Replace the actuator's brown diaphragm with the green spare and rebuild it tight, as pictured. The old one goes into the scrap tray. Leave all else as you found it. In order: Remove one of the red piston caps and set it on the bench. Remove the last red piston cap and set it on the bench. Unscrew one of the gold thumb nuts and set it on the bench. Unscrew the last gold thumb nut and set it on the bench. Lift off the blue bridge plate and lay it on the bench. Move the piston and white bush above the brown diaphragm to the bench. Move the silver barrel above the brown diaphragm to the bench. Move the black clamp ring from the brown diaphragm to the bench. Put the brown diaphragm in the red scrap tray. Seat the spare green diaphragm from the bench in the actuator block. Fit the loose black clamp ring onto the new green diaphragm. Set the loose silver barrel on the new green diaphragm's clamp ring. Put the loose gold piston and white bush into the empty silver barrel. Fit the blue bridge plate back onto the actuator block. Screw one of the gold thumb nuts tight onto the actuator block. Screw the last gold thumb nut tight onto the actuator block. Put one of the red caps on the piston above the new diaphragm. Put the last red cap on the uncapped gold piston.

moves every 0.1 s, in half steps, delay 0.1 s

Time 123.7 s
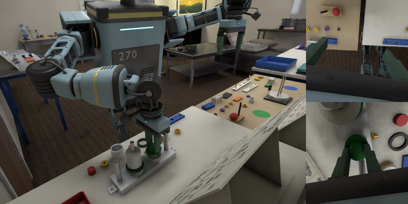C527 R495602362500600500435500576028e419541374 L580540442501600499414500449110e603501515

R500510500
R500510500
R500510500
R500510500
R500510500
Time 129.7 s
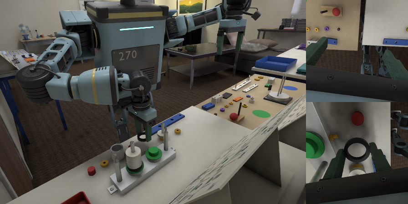C527 R487604382500600500434500575049e409545375 L580540443501600499414500449110e603501515

R535470424
R538486421
R530500437500502500500
R520500456
R509502479
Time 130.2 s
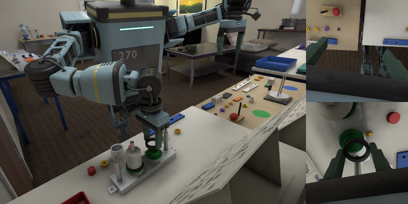C527 R495599364499600501435499576049e418540374 L580541442501600499414500449110e603501515

hold
hold
R500500500
hold
R498504501
R498508501
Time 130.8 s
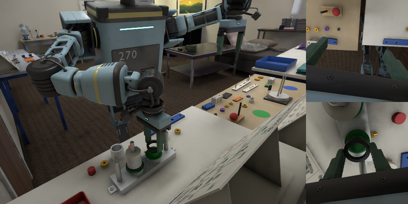C527 R496599362500600500435500576049e420540374 L580540442501600499414500449110e603501515

R497510499
R497510499
R498510501
R500510500
R500510500
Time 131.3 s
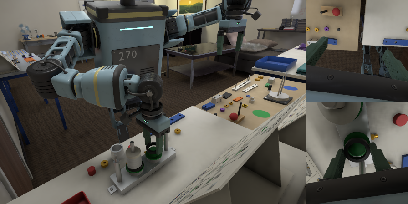C527 R495602362500600500435500576049e419541374 L580540442501600499414500449110e603501515

R500510500
R500510500
R500510500
R500512500
R500510500499500498500
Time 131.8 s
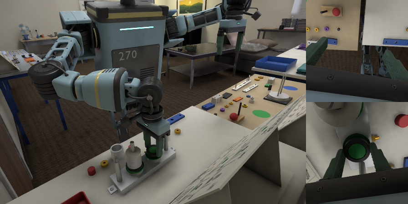C527 R495605362499600500435500576049e419542374 L580540442501600499414500449110e603501515

R500510500
R500508500
hold
hold
R500502500500500500521
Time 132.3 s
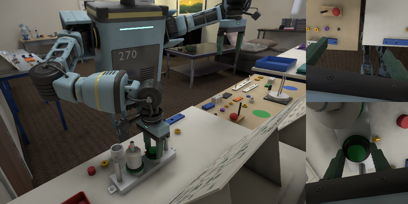C527 R495606362500600500435500576049e419543375 L580540443501600499414500449110e603501515

R500500500
hold
hold
hold
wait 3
R500486500
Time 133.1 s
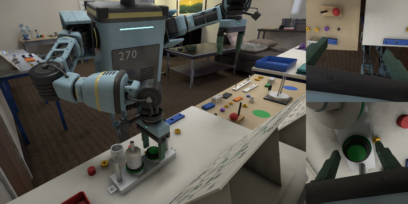C527 R495606362500600500435500576070e419543375 L580540442501600499414500449110e603501515

R498472501500500500496
R490464502
R479462506
R457452510e456472491
R439444515
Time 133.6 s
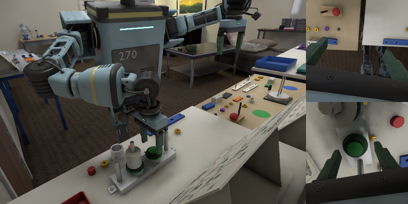C527 R493599363500600500435500576066e416540374 L580540442501600499414500449110e603501515

R427454517
R421472517
R425500518
R434526517
R443550513
